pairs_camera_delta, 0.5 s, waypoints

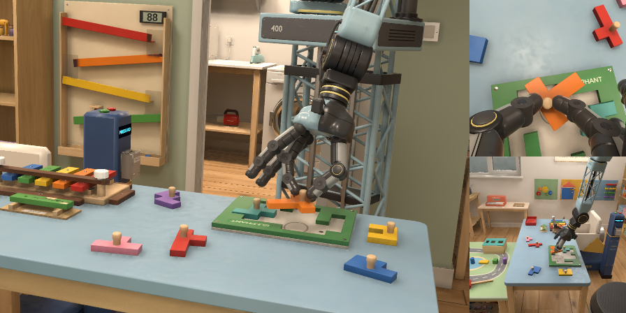R 134 59 1153, -33 92 -19, -87 -22 43, 11, tips 0 -19 176, 30 101 174, 0 16 178, -30 101 174. Camera 388, 6 -98 -21

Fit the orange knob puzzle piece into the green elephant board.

position x=+22 y=+18 z=+42 rotation rx=-1.1 ry=+23.5 rz=+5.5 grip=-11 thumb thumb_x=+0 thumb_y=+4 thumb_z=-1 index index_x=+0 index_y=+0 index_z=+0 middle middle_x=+0 middle_y=-7 middle_z=-3 ring ring_x=+0 ring_y=+0 ring_z=+0
